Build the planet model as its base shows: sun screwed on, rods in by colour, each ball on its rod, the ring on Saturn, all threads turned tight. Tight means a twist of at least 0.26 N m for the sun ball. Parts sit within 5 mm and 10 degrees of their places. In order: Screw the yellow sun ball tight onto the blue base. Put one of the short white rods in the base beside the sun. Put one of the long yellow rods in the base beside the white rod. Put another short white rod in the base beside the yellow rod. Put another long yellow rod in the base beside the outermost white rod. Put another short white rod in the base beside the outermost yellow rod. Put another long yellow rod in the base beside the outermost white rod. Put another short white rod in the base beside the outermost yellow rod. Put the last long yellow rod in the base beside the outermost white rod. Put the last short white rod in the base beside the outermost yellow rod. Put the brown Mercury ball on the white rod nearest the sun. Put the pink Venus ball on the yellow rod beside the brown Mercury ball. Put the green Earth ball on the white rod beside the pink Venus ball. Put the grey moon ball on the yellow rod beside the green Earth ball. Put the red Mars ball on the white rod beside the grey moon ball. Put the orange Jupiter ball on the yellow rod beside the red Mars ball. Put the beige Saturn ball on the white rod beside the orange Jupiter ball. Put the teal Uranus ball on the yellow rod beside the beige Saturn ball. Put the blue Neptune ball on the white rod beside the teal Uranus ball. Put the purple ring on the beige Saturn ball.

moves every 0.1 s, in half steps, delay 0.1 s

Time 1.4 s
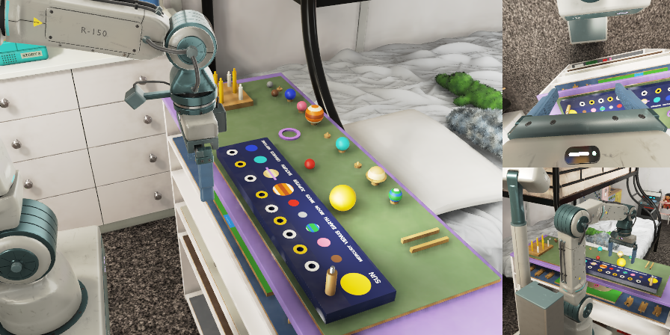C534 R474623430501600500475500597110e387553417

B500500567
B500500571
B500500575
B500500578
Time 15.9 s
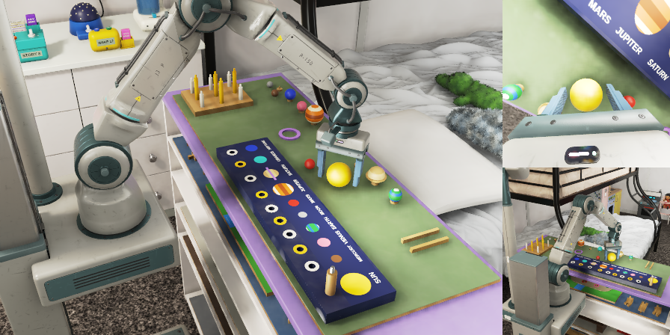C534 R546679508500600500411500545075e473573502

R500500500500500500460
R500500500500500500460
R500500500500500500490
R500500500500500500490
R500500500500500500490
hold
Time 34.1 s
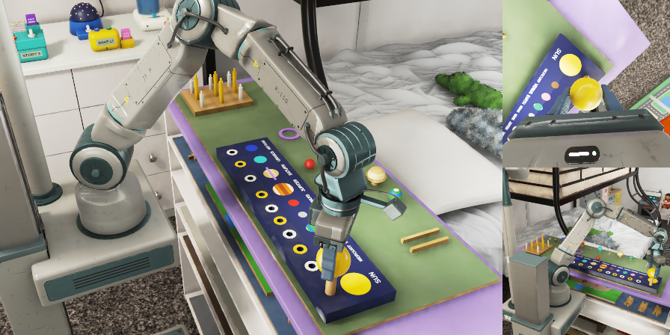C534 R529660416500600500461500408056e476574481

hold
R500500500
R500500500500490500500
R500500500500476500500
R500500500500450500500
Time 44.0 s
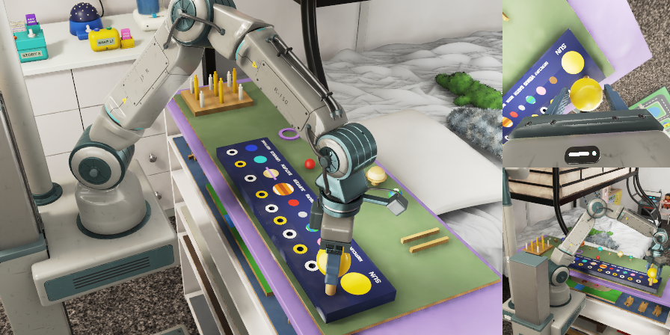C534 R529661417500600500486500401068e474572478

R500500500502390499500
R500500500500390500500
R500498500500390500500
R500498500500392500500
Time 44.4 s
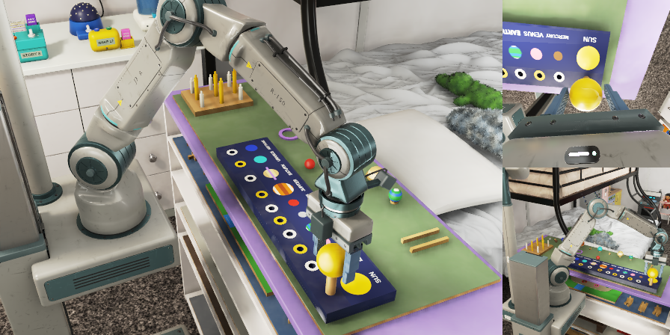C534 R529661416500600500560500420068e470570473

R500500500502392499500
R499500503502390499500
R500500500500390500500
R500500500500390500500
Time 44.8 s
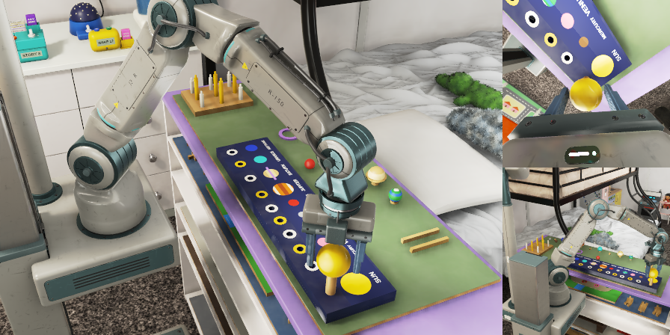C534 R529661417500600500597500476068e467569469

R500500500502390499500
R500500500502390499500
R500500500500390500500
R501500502500390500500
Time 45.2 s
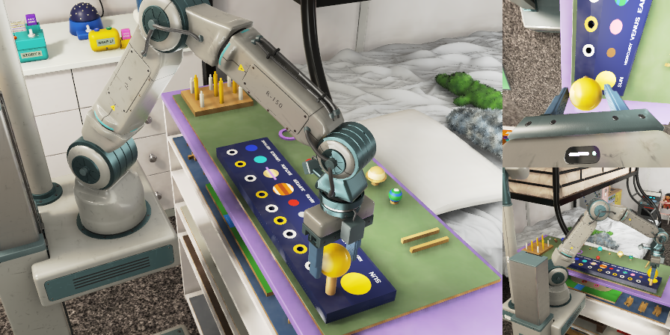C534 R529661416500600500580500561068e464568465

R500500500502390499500
R499498498502390499500
R500498500501390497500
R501500502499390498500
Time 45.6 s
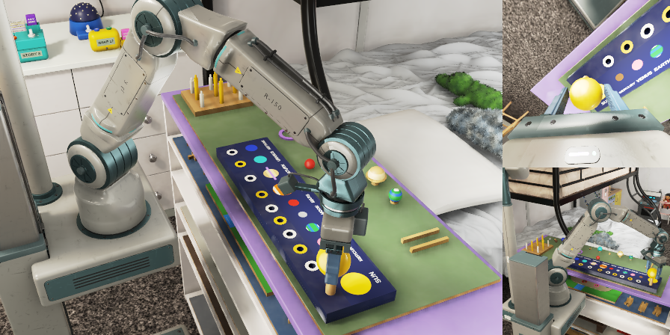C534 R529661416500600500513500599068e462568461

R498500501500390500500e485502477
R500500500500390500500
R499500498502392499500
R500500500502392499500
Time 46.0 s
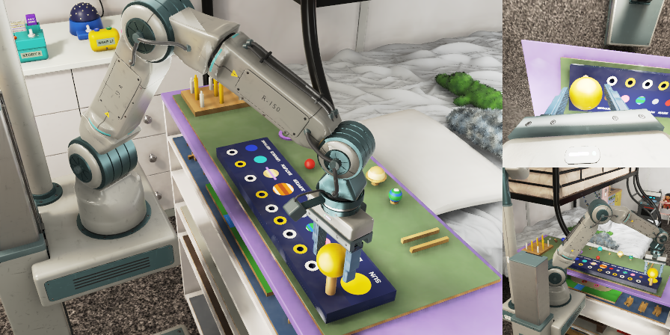C534 R529661416500600500438500579068e459568457

R500500500500390500500
R500500500499390498500
R500500500501390497500
R500500500502390499500
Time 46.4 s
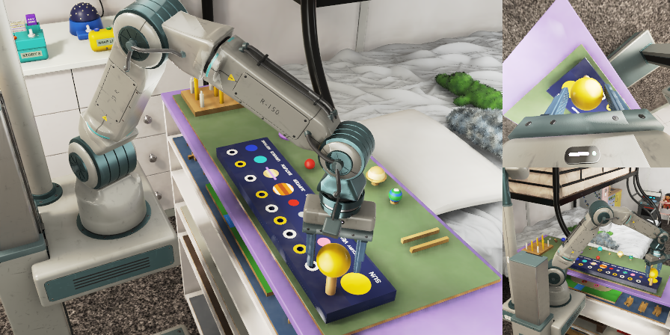C534 R529661416499600500402499522068e456569453

R500500500500398500500
R500498500500434500500
R498498501500474500500
hold
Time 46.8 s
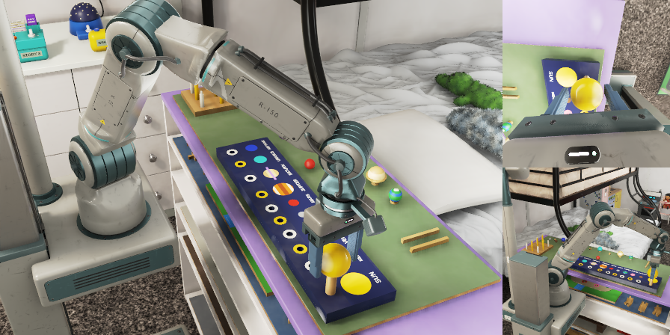C534 R529661416499600500415499448068e454569449

R500500500500500500497
R500500500500500500496
hold
R500500500500502500497
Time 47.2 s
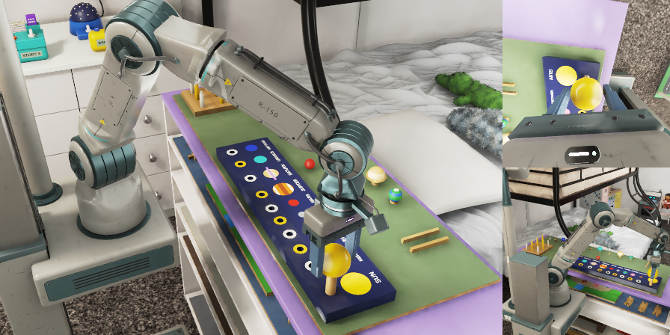C534 R529660416499600500416500446064e454569449

hold
R500500500500500500497
hold
R501500502500500500497
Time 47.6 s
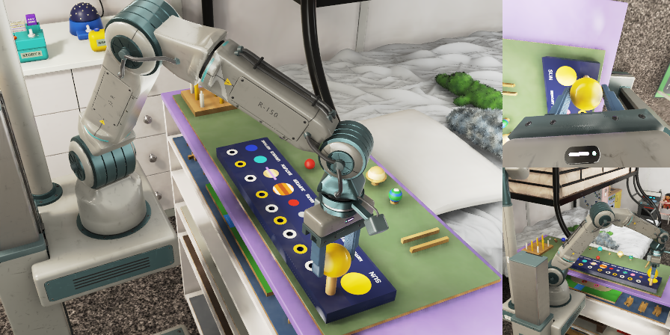C534 R529660416499600500416500446058e454569449

hold
hold
R500500500500508500500
R500500500500546500500
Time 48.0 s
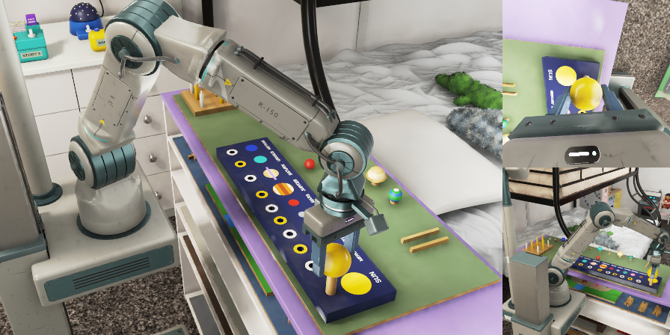C534 R529660416499600500416499446056e454569449

R500500500500588500500
R500500500500610500500
R500502500498614501500
R500502500498614501500
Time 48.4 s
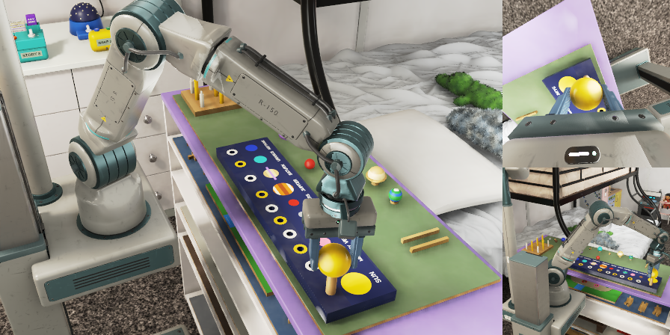C534 R529660416500600500400500495056e456569452

R500502500501608502500
R500502500501570502500
hold
R500500500500504500500
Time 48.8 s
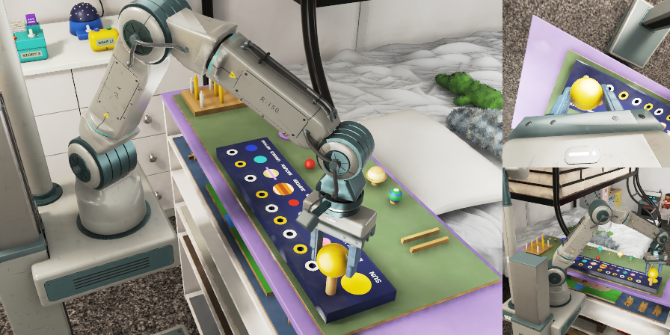C534 R529660416500600500421500562056e458568456

hold
R500500500500508500500
R500502500498546501500
R500502500498588501500e507498510
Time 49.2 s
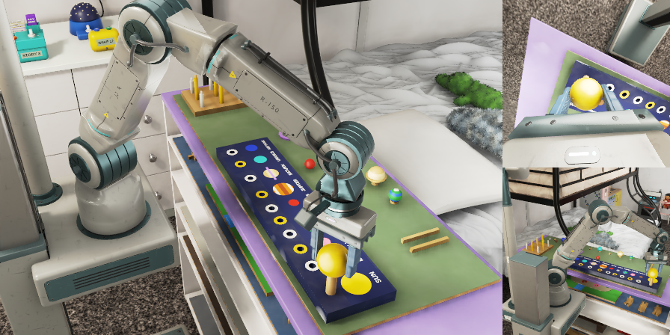C534 R529660416500600500425500566056e458568456

R500502500501610502500
R500502500501616502500
R500502500500616500500
R501500502498610501500
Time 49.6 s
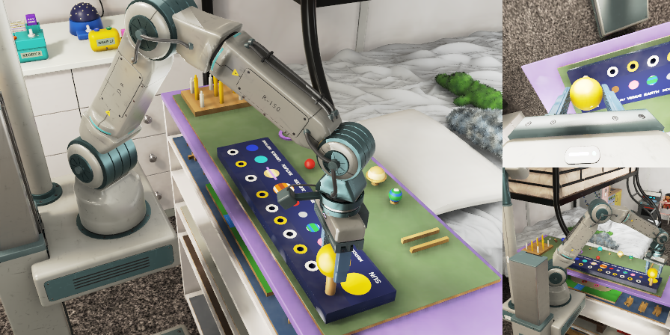C534 R529661416500600500491500600057e460568459

R501500502500572500500
R501500502500532500508
R498500501500508500508
hold
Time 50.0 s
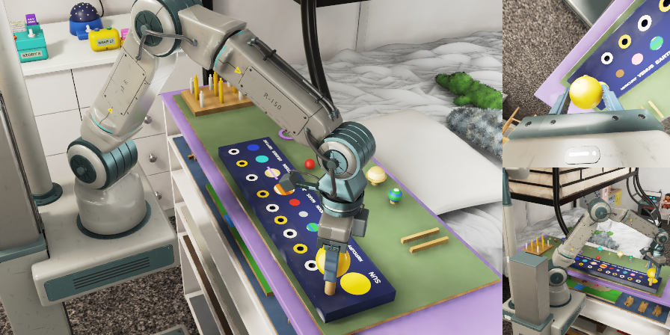C534 R529661416500600500533500594057e462568462

hold
hold
R500500500501546502500
R500502500501592502500
R501502502498616501508
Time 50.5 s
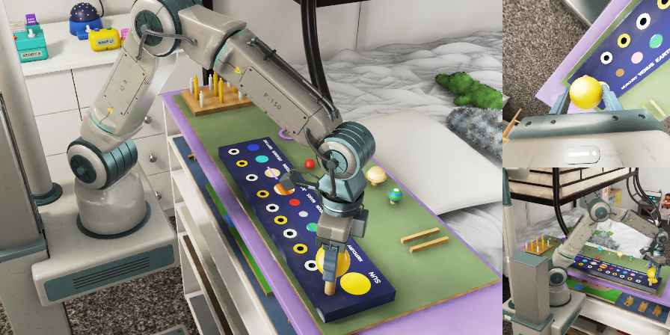C534 R529661416500600500543500591058e462568462

R501500502498618501500
R501500502500618500500
R503500501500610500500
R500500500500574500500
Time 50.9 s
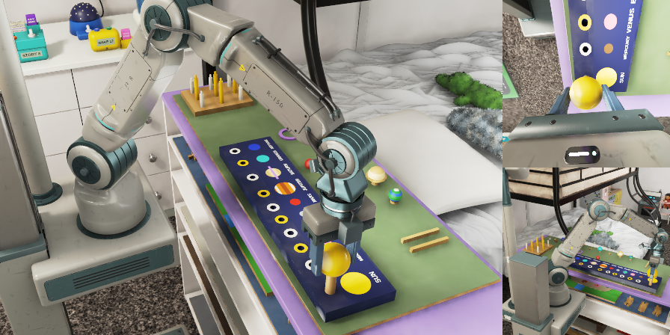C534 R529661417500600500595500532058e465569466

hold
R499500498500506500508
hold
hold
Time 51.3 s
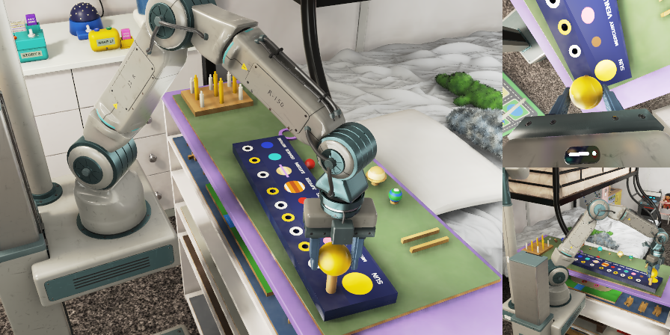C534 R529661417500600500600500500057e467569468

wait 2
R500500500500546500500
R500500500498592501500
R501502502498616501508
R501502502498618501500
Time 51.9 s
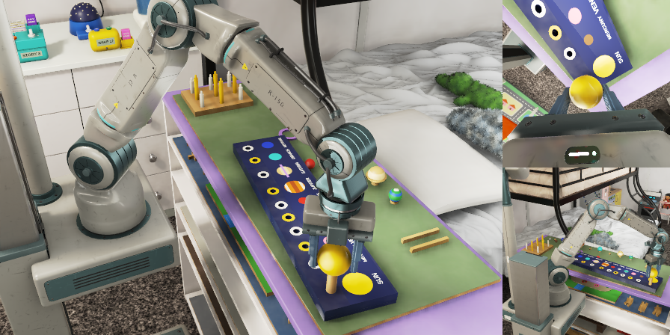C534 R529661416500600500598500480058e468569470

R500502500500618500500e514506517
R500502500500610500500
R500500500500572500500
R502500499500530500500
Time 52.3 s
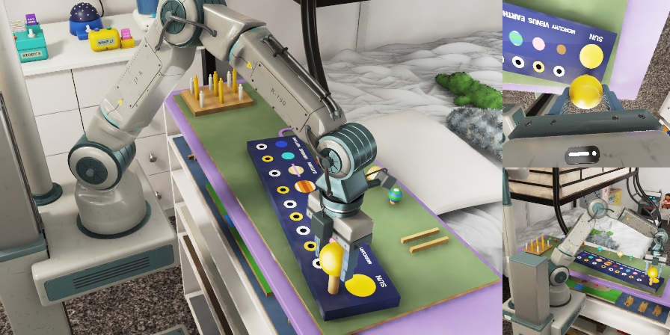C534 R529661417500600500544500410058e471571474

R502500499500506500508
hold
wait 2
R500502500500512500507
R500504500500520500500
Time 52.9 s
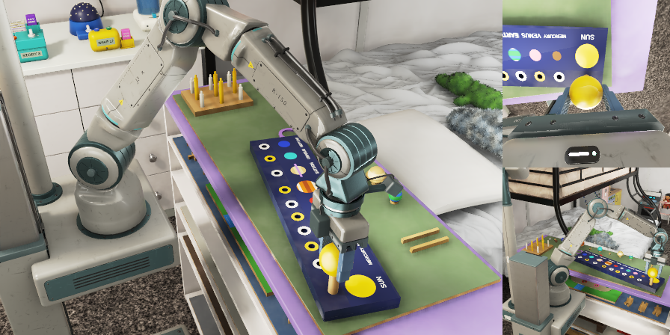C534 R529661417500600500532500405057e472571475

R500504500500518500500
R500504500500512500507
hold
hold
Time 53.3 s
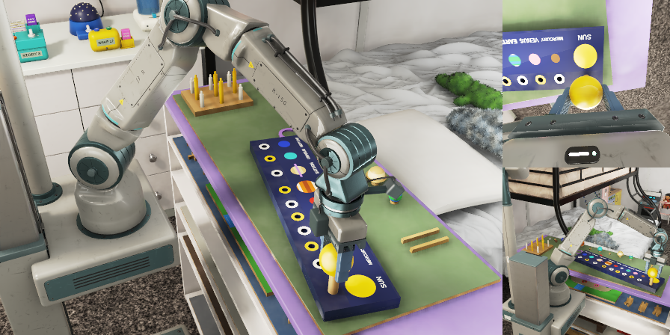C534 R529661417500600500525500403057e472571475

hold
hold
R502502499498504501511
hold
R501500502500502500500
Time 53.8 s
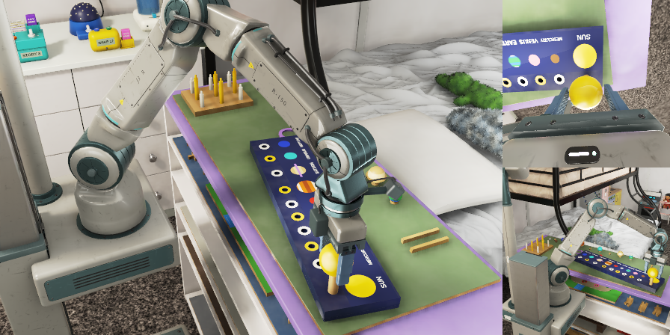C534 R529661417500600500524500403068e472571475

R498500501
hold
hold
hold
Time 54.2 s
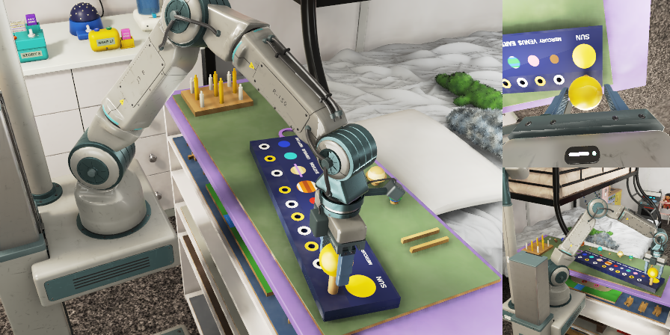C534 R529661417500600500523500403068e472571475

R500488500
R501474502500496500500
R499452506500490500500
R495432515500484500500
R489416531500480500500
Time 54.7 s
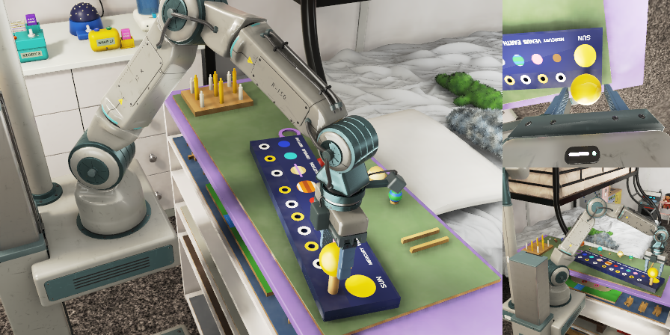C534 R529656417500600500526500403068e470570476

R481414551500476500500
R472426574500476500500
R466446590500476500500
R461466600500474500500
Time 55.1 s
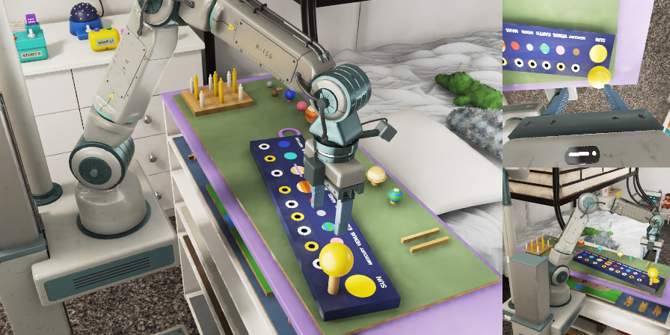C534 R526640427500600500541500409068e459562481

R461482605501474502500
R460494606501474502500
R461502605501474502500
R460506606500474500500
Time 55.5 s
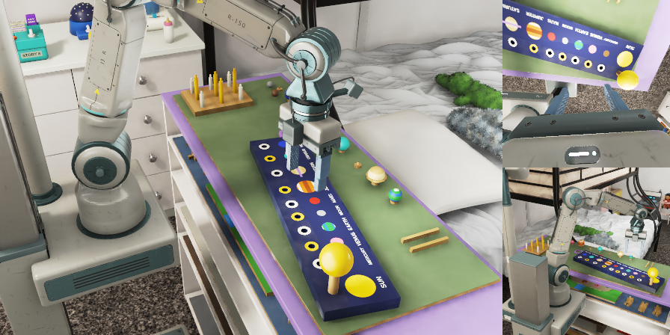C534 R519635446500600500555500416068e441556486

R460508606500476500500
R460508606500474500500
R460508606501474502500
R460510606501474502500
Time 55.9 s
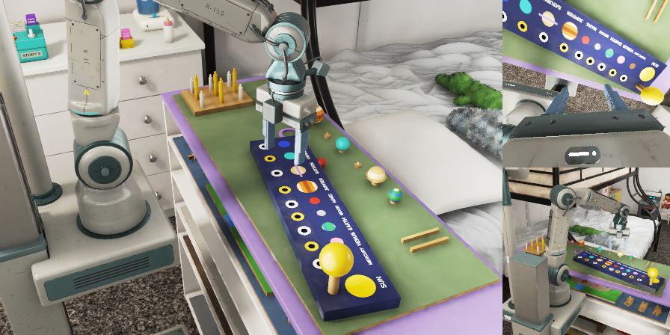C534 R509637470500600499571499430068e426553486

R460510606501476502500
R460510606500476500500
R460508603500474500462
R460510603501474502500
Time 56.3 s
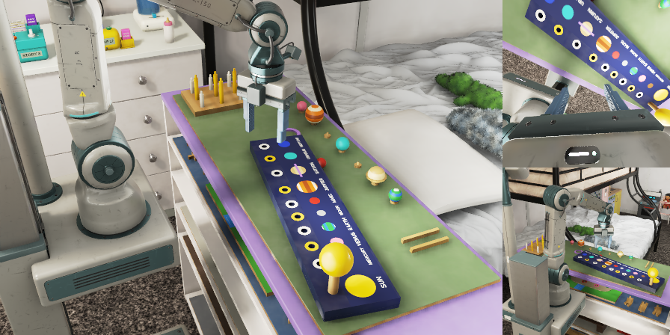C534 R502638490500600499581500442068e418553485

R461510605503474501500
R460510606503476501500
R460508606500474500500
R460510606500474500500
